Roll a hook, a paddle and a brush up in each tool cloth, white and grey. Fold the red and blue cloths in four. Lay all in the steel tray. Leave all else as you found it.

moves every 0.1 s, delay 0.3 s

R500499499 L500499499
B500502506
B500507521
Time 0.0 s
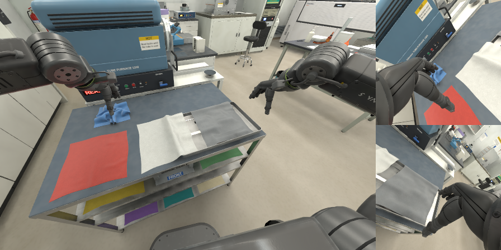C546 R568571347500600500481500598081t513490603i518589604m503590605r489590602l476588586e623543270 L436566340500600500519500402081t513510603i518411604m503410605r489410602l476412586e388520261

B500513539
B499517550
L495501498 B499517549
B499513537
B500506518
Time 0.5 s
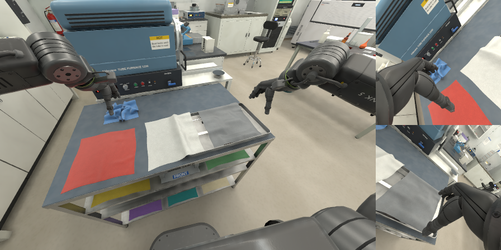C546 R568571347499600500481500598081t513490603i518589604m503590605r489590602l476588586e622543270 L436565340499600500519500402081t513510603i518411604m503410605r489410602l476412586e387520261

R504501499
hold
L502499500
hold
hold
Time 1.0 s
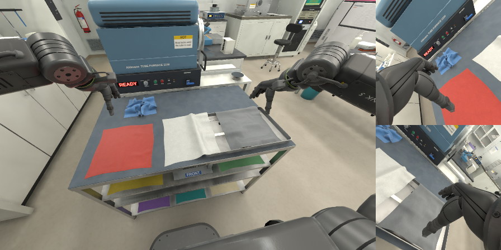C546 R568570347500600500481500598081t513490603i518589604m503590605r489590602l476588586e624544270 L437566340500600500519500402081t513510603i518411604m503410605r489410602l476412586e389520262

hold
hold
hold
L490511496
L479522493
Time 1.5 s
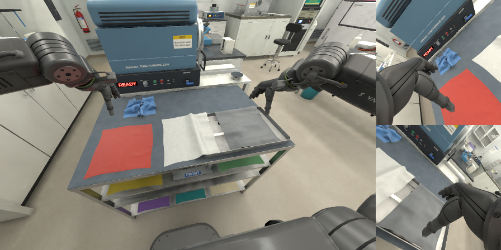C546 R568571347500600500481500598081t513490603i518589604m503590605r489590602l476588586e624543270 L436566340500600500519500402081t513510603i518411604m503410605r489410602l476412586e389520261

L470533490
L467537489501500500500
L466538489
L467538489501499500500
L466538489e484521479
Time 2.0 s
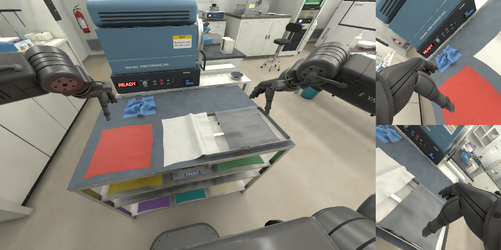C546 R568571347500600500481500598081t513490603i518589604m503590605r489590602l476588586e623543270 L432570339500600500519500402081t513510603i518411604m503410605r489410602l476412586e385524259

L466538489
L466538489
L467539490501500501500
L473541492
L480543494
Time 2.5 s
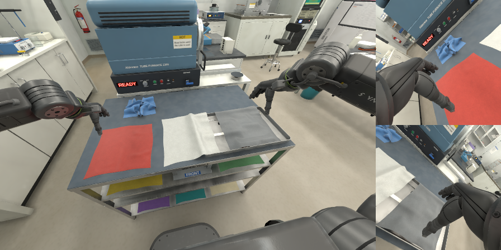C546 R568571347500600500481500598081t513490603i518589604m503590605r489590602l476588586e623544270 L418587335500600501520501402081t513510603i518411604m503410605r489410602l476412586e379533251

L485544495
L488545496
L489546496
L490544497
L492532497
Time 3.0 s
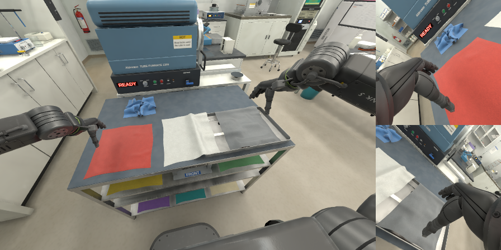C546 R568571347500600500481500598081t513490603i518589604m503590605r489590602l476588586e623543270 L409603333499600502520502402081t513510603i518411604m503410605r489410602l476412586e375541246

hold
L498507498
hold
hold
hold
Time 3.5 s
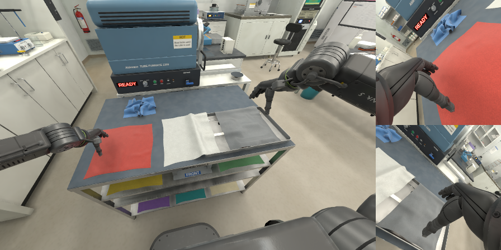C546 R568571347500600500481500598081t513490603i518589604m503590605r489590602l476588586e623543270 L406616332499600502520502402081t513510603i518411604m503410605r489410602l476412586e375547246

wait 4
L500499499
hold
hold
L500504499
L499510499
L499515499
L498516498
L499514498
L499510499
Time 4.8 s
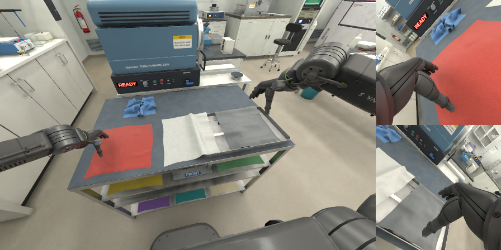C546 R568571347500600500481500598081t513490603i518589604m503590605r489590602l476588586e623543270 L406618332499600502520502402081t513510603i518411604m503410605r489410602l476412586e375547247

L500507499
L500505499
L500503499
hold
hold
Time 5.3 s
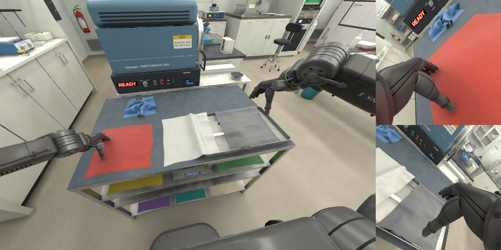C546 R568571347500600500481500598081t513490603i518589604m503590605r489590602l476588586e623543270 L405622332499600502520502402081t513510603i518411604m503410605r489410602l476412586e375549248

L499500499499500499500
L497500499497500499500
L493500498
L489500497
L485501496
L482501495
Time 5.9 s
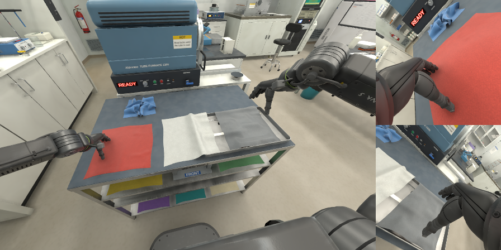C546 R568571347500600500481500598081t513490603i518589604m503590605r489590602l476588586e623543270 L405623332500600501520501402081t513510603i518411604m504410605r489410602l476412586e375549248

L481501495m498501501e496506488
L481501495m497501501e497506489
L482501495e497507490
L482501495
L481501495m497502500
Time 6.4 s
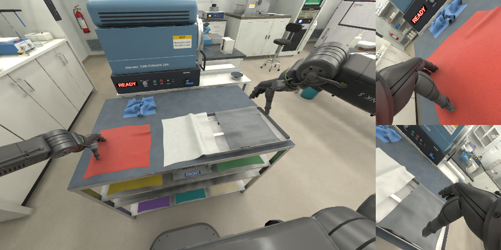C546 R568571347500600500481500598081t513490603i518589604m503590605r489590602l476588586e623543270 L400623331500600500519500402081t513510603i518411604m505409605r489410602l476412586e374549245

L481501495m497503500
L482501495
L482501495
L482501495m497502501
L483501496
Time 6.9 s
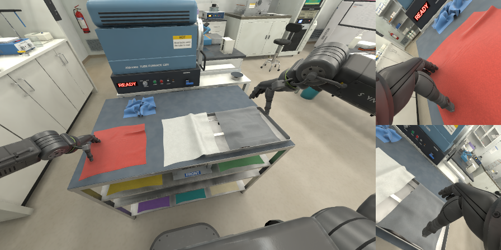C546 R568571347500600500481500598081t513490603i518589604m503590605r489590602l476588586e623543270 L393623330500600500519500402081t513510603i518411604m504410605r489410602l476412586e373551241

L487501496
L491501497
L495501498
Lm498501501
hold
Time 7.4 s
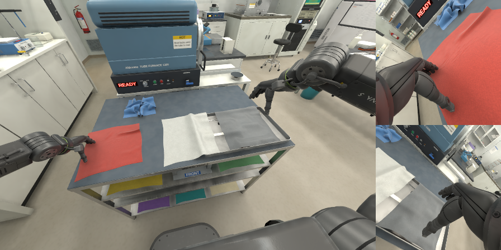C546 R568571347500600500481500598081t513490603i518589604m503590605r489590602l476588586e623544270 L388623329500600500519500402081t513510603i518411604m503411605r489410602l476412586e372552238

Lm499501500
hold
R496499499500500502500
R488500498499500506500 Lm499500500
R476500496497500514500
R461500493494501523500
R447497489491502533500
R434492486486504543500
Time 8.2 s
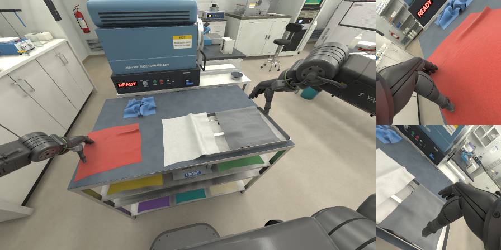C546 R567571347498600500481500598081t513490603i518589604m503590605r489590602l476588586e623543270 L387623328500600500519500402081t513510603i518411604m503411605r489410602l476412586e372552238

R424483483480507553500
R418472482472512562500
R418459484464517570500
R425448490454522576500e494496513
R439441503444528581500e492496515
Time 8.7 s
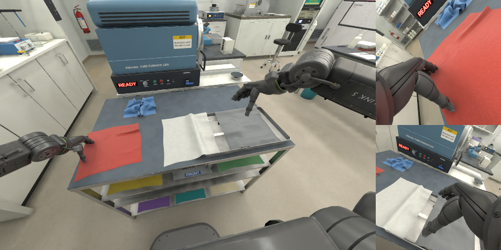C546 R546569343458590488483505598081t513490603i518589604m503590605r489590602l476588586e622542273 L387623328500600500519500402081t513510603i518411604m503411605r489410602l476412586e372552238

R458441520433533584500
R480452540424539585500
R502473557416544584500
R518499565411547581500 Lm498500501
R525523561409546576500
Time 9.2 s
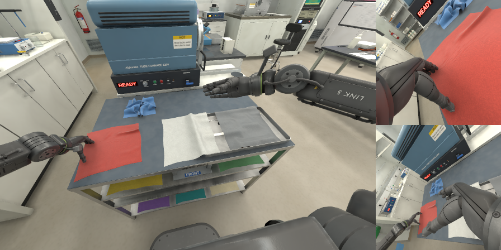C546 R517548340402503481485548586081t513490603i518589604m503590605r489590602l476588586e620541278 L387623328500600500519500402081t513510603i518411604m503411605r489410602l476412586e372552238

R521541548409543571500e481496527
R509550530412539565500e480494528
R496555510415537560500
R486558491417536555500
R479558474421536548500 Lm498499500
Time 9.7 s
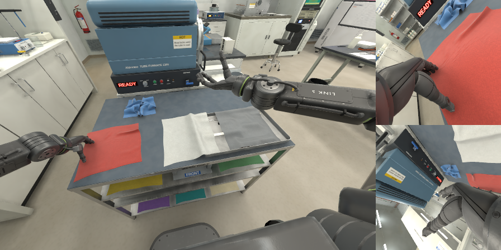C546 R522543365456446572442578523081t513490603i518589604m503590605r489590602l476588586e615540286 L387622328500600500519500402081t513510603i518411604m503411606r489410602l476412586e372552237

R475556458424535541500
R473550446428535533500
R474543437432534525500 Lm498499499
R476534433437532518500
R479526433444529512500
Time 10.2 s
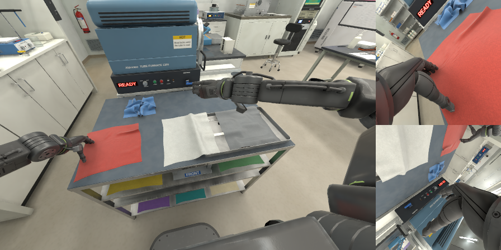C546 R521565366509526596405531500081t513490603i518589604m503590605r489590602l476588586e606537297 L387622328500600500519500402081t513510603i518411604m503411606r489410602l476412586e372552237

R482518436450525507500
R486511442458521503500
R489505450465517500500
R493502461473513499500e489502508 Lm499499501
R495500472481509498500
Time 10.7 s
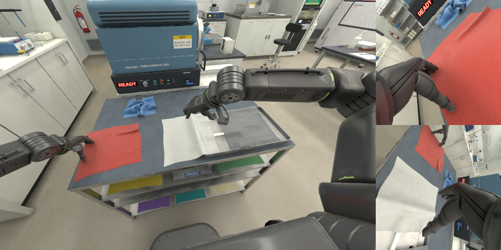C546 R512583338521593530405513528081t513490603i518589604m503590605r489590602l476588586e597535304 L387623328500600500519500402081t513510603i518411604m503410605r489410602l476412586e372552237

R498500484489506499500
R499500492
hold
hold
hold
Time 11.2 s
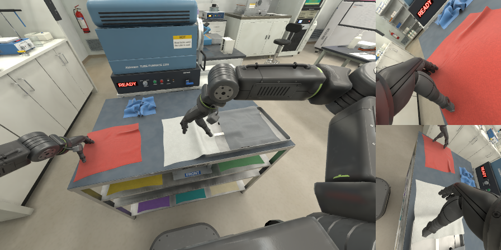C546 R509585322524597492411525538081t513490603i518589604m503590605r489590602l476588586e593535307 L387622328500600500519500402081t513510603i518411604m503410605r489410602l476412586e372552237

R497507495 L503492501
R495515491 L507483503
R492522487 L511474505m499500500
R492524486 L516471507m501501500
R491523487 L530476512499500500500e505488521
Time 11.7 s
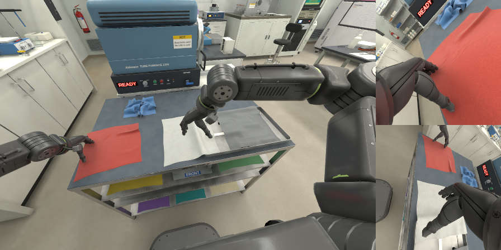C546 R508585321524597489412526539081t513490603i518589604m503590605r489590602l476588586e593535307 L387622328500600500519500402081t513510603i518411604m503410606r489410602l476412586e372552237

R490520491 L546484518498500499500
R489518494 L559490523497500499500
R489517497 L565493525496500499500
R489516497 L568494526496500499500e523489557
R489516496 L568494526496500499500e527489557
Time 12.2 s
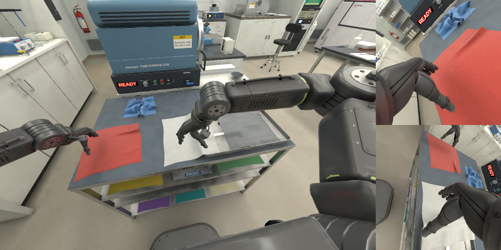C546 R505593317524597490412526539081t513490603i518589604m503590605r489590602l476588586e590538310 L395614332500600499520498402081t513510603i518411604m503410606r489410602l476412586e373549242

R489516496 L569495526496500499500e532490558
R489516496 L568495525496500499500e536491556
R489516497 L568496525496500499500
R489516497 L568495525497500499500
R488516497 L568495526497500499500
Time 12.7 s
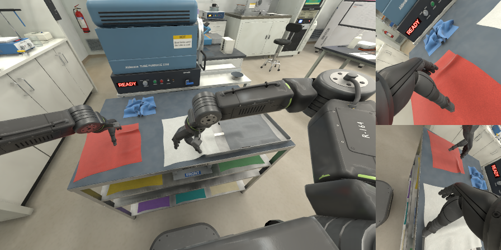C546 R500600316524597490412526539081t513490603i518589604m503590605r489590602l476588586e585540312 L422611342502600492520492402081t513510603i518411604m503410606r489410602l476412586e382544262

R489516496 L567495526497500499500
R491514497 L561500523e547502540
R493513497 L553504519e543504533
R495512498 L546507516500500500500e539505527
R496512498 L542509515e538508524
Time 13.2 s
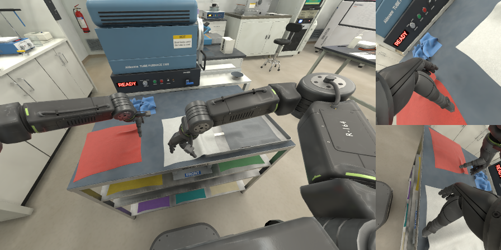C546 R496606315524597489412526539081t513490603i518589604m503590605r489590602l476588586e580543315 L445610351502599488520487403081t513510603i518411604m503410606r489410602l476412586e397543281

R496512498 L541510515e537509521
R496512498 L540510515
R496512498 L540510515
R496512498 L539510514
R497511498 L529510510
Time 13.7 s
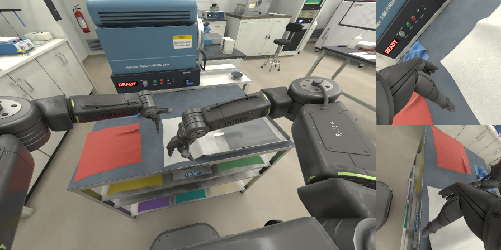C546 R493612314524597490412526539081t513490603i518589604m503590605r489590602l476588586e577546316 L465613359503599486520486403081t513510603i518411604m503410606r489410602l476412586e413545292

R498511498 L517510505
R499511499 L507510502
R499510499 L501510500
R500510499 L500511499
R500510499 L500510499
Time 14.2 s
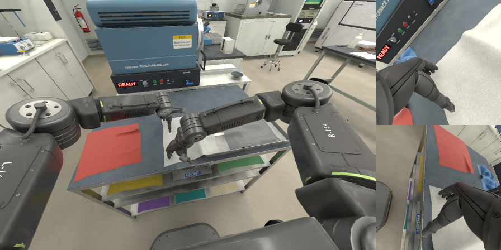C546 R492616314524597489412526539081t513490603i518589604m503590605r489590602l476588586e575549317 L477617363502599486520486403081t513510603i518411604m503410606r489410602l476412586e425549297

L500507499
R500504499
hold
hold
R495502499e492499502 L494501499
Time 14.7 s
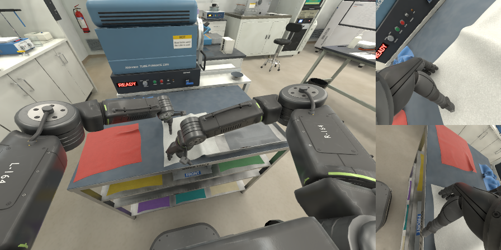C546 R492620314523597490411525539081t513490603i518589604m503589605r489590602l476588586e575552318 L477621364503599487520486403081t513510603i518411604m503410605r489410602l476412586e426551298

R489502499e487498504 L489501499e494497498
R484502499m500502501 L483501499e490499497
R482502499 L480501500e490498497
R480502499m502508500 L479501500m498500500
R480501499m503512499 L479501500
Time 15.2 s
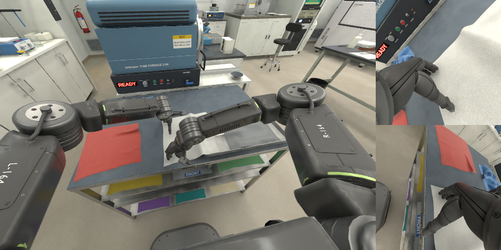C546 R490620314523597490411525539081t513490603i518589604m502585605r489590602l476588586e573551318 L475621364502599487520487403081t513510603i518411604m505410605r489410602l476412586e425551298

R480501499m503514498 L479501500m497499500
R480502499m503516498 L479501499
R480502499m503516497 L479501499m497498500
R480502499m502516497 L479501499m497498500
R480502499m502517497 L480501500
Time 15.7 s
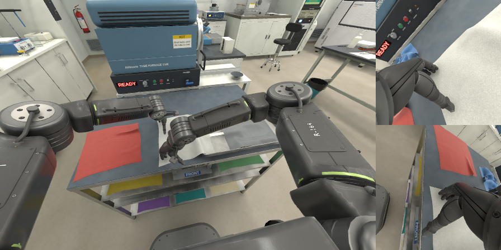C546 R484619315523597490412525539081t513490603i518589604m503583606r489590602l476588586e567551320 L469621364503599487519487403081t513510603i518411604m505412605r489410602l476412586e420550296

R480502500m502516497 L479501500
R480502500m502516497 L480501500
R480502500m502516497 L479501499
R480502499m502516496e479499501 L479501499
R480502499e479500501 L479501500
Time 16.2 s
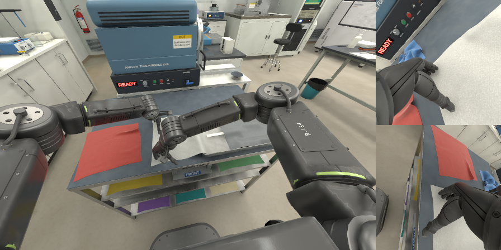C546 R477619315523597490412525539081t513490603i518589604m504588605r489590602l476588586e560552321 L462621365503599487519487403081t513510603i518411604m503410605r489410602l476412586e416550295

R480503499m501514496 L479500500
R480502499 L480500500
R480502499 L480500500
R481502499m501510498 L480501500
R481502499m501509498 L480501499e492497495
